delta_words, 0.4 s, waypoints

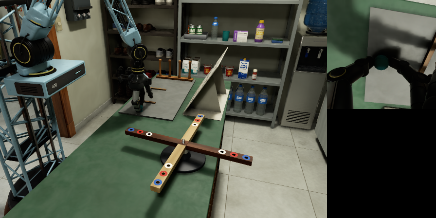R -124 532 1103, -1 100 0, 21 0 98, 28, tips 0 -27 175, 30 118 163, 0 24 177, -30 117 163. Base. Camera 574, 0 45 89, 100 0 0

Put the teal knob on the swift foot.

R right 10 up 40 near 20 tipaway 0 close 15t500510497i500487509m500483495r500489508 B500500500
